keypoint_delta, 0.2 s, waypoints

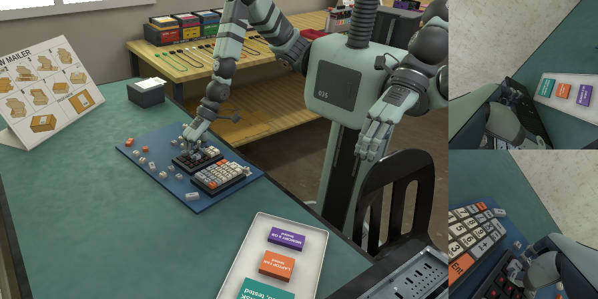R -75 622 924, 0 100 1, -74 0 -68, 8, tips 13 24 105, 13 51 106, 5 37 58, -8 35 51. L 299 377 609, 0 100 0, 74 0 67, 81, tips 13 10 103, 18 -89 104, 3 -89 105, -11 -90 102. Base. Camera 686, 1 55 84, 100 -2 0

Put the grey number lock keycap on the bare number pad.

R500508499494499495505499506t500502500i500498499m500500500r500500500 L500500500500500500500500500 B500500500
